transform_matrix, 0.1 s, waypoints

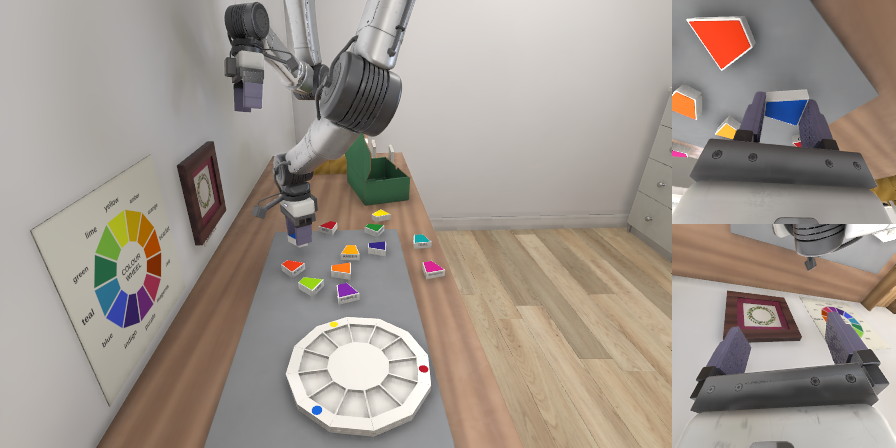R 259 -89 368, 22 19 -96, 15 96 22, 94. L 213 16 62, 0 -1 -100, -11 -99 0, 43. Base. Camera 603 768 514, -49 -74 -45, -82 57 -4
right matrix: -0.963 0.151 0.224 0.259 0.194 0.963 0.186 -0.089 -0.188 0.222 -0.957 0.368; gripper: 0.094
left matrix: 0.994 -0.111 0.002 0.213 -0.111 -0.994 -0.005 0.016 0.003 0.005 -1.000 0.062; gripper: 0.043
base: 0.000 0.000 0.000

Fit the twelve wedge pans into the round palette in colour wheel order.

right matrix: -0.963 0.151 0.224 0.260 0.194 0.963 0.185 -0.088 -0.188 0.222 -0.957 0.367
left matrix: 1.000 -0.013 0.003 0.222 -0.013 -1.000 -0.005 0.034 0.003 0.005 -1.000 0.086; gripper: 0.038
